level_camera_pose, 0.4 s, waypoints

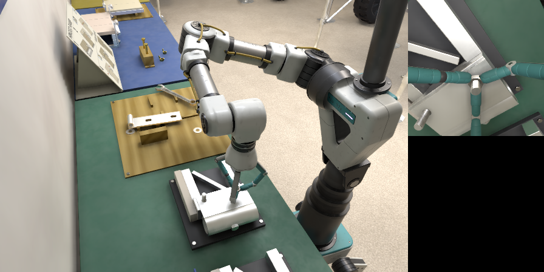R 97 691 518, 0 100 0, 68 1 -73, 14, tips 0 -13 167, 11 7 167, -12 7 167. Base. Camera 730, 0 66 75, 100 0 0
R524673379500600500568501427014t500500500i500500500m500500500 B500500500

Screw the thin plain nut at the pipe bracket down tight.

R524672379500600500573500432000t500502499i498499499m502499499
